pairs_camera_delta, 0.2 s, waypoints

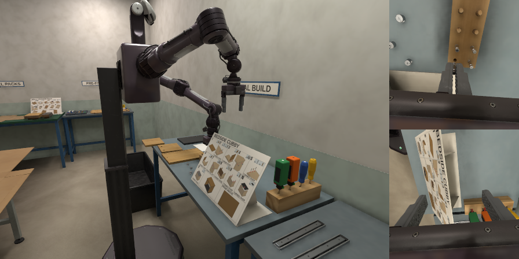R 190 -101 993, 0 97 24, 91 -11 40, 90. L 110 157 1242, 1 97 25, 91 -11 40, 4. Base. Camera 556, 0 -97 -24

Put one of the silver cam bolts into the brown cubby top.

R: position x=+0 y=+0 z=+0 rotation rx=+0.2 ry=-0.4 rz=-0.1 | L: position x=-30 y=-18 z=+16 rotation rx=-0.7 ry=-0.2 rz=+0.4 grip=-4 | base forward=+0 left=+1 turn_left=+0.0
